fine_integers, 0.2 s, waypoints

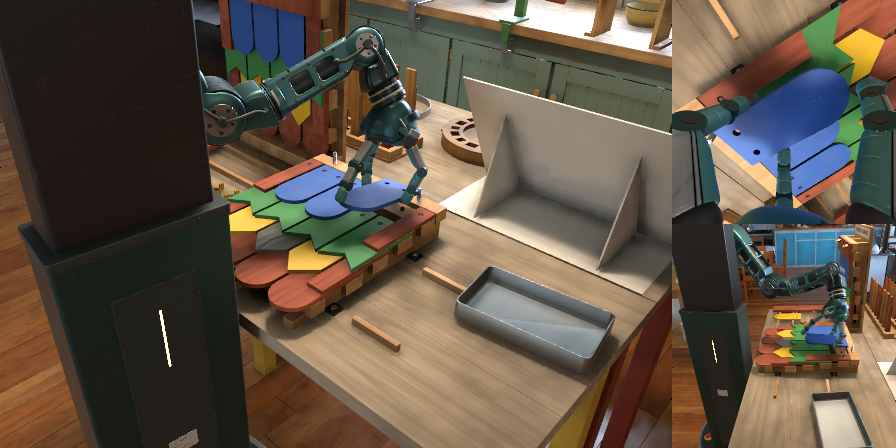R -108 -442 116, -4 23 -97, 80 59 11, 113, tips 0 -53 151, 81 47 149, -41 24 153. Base. Camera -799 214 633, 66 -54 -53, -63 -78 1
-10757,-44189,11623,-13249,-26792,-2914,11298,0,-5288,15138,8118,4687,14882,-4135,2387,15300,0,0,0

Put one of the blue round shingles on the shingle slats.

-10806,-43929,12176,-13294,-26901,-2735,9862,0,-4318,15062,8141,4631,14889,-2561,1518,14998,9,1,2
